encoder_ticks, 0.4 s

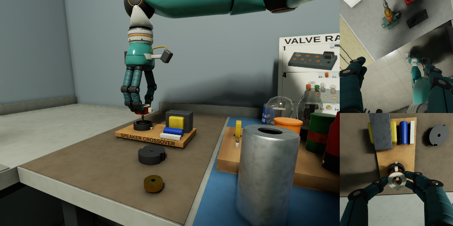R joints 114 71 -78 93 99 -87 -75, 565 -238 81, 1 1 -100, -53 85 0, 33, tips 0 -25 145, 12 24 146, -12 25 146. L joints 59 133 -5 113 -44 98 -60, 342 360 293, 0 0 -100, 0 -100 0, 126, tips 0 75 145, 12 -74 147, -12 -74 147. Torso joints 355. Base. Head -34 12. Camera 168 -53 149, 81 -55 -21, -57 -82 0
3350,2855,1158,3101,3169,1055,1198,33,0,-25,145,12,24,146,-12,25,146,2721,3566,1988,3335,1550,3160,1367,126,0,75,145,12,-74,147,-12,-74,147,355,0,0,2048,1656,2185

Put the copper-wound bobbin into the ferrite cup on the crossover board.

3320,2850,1153,3108,3148,1084,1202,18,0,-15,142,12,17,144,-12,17,144,2722,3566,1988,3336,1550,3160,1367,126,0,75,145,12,-74,147,-12,-74,147,355,0,0,2048,1657,2185
